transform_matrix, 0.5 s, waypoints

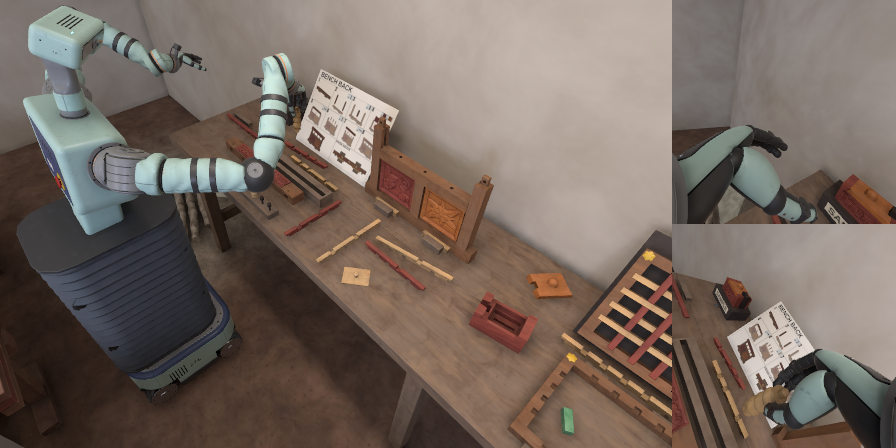R 599 -224 334, 0 2 -100, 94 34 1, 18, tips 14 23 104, 20 54 105, 5 53 105. L 562 340 300, 84 -23 -50, -26 -96 0, 70, tips 13 2 104, 20 -80 105, 6 -80 105. Base. Camera -55 -1154 1001, 46 52 -72, 75 -66 0
right matrix: -0.343 0.939 0.000 0.599 0.939 0.343 0.018 -0.224 0.017 0.006 -1.000 0.334; gripper: 0.018; thumb: 0.014 0.023 0.104; index: 0.020 0.054 0.105; middle: 0.005 0.053 0.105
left matrix: 0.483 -0.264 0.835 0.562 -0.130 -0.965 -0.229 0.340 0.866 0.002 -0.500 0.300; gripper: 0.070; thumb: 0.013 0.002 0.104; index: 0.020 -0.080 0.105; middle: 0.006 -0.080 0.105
base: 0.000 0.000 0.000

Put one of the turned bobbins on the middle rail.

right matrix: -0.343 0.939 0.000 0.598 0.939 0.343 0.019 -0.224 0.018 0.007 -1.000 0.334; gripper: 0.003; thumb: 0.014 0.029 0.103; index: 0.020 0.050 0.104; middle: 0.005 0.051 0.105
left matrix: 0.482 -0.263 0.835 0.562 -0.130 -0.965 -0.229 0.340 0.866 0.002 -0.500 0.301; middle: 0.006 -0.081 0.105
base: 0.062 -0.120 0.000
